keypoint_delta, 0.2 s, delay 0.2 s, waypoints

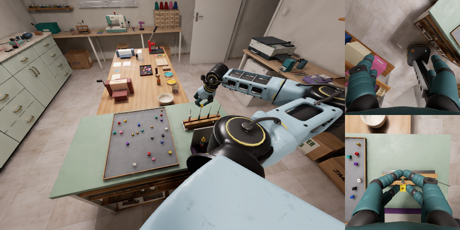R 160 447 535, -8 93 36, 97 0 23, 0, tips 19 -5 130, 19 8 131, -19 14 131, -19 -13 131. L -471 264 -136, 0 100 0, 58 0 81, 112, tips 19 66 131, 19 -66 131, -19 -66 131, -19 66 131. Base. Head -54 46. Camera 623, 0 72 69, 100 0 0

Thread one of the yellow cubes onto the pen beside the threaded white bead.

R500520500500500500500500500t500503499i500496498m500495499r500505499 L500501499500500500499500500 B500500500
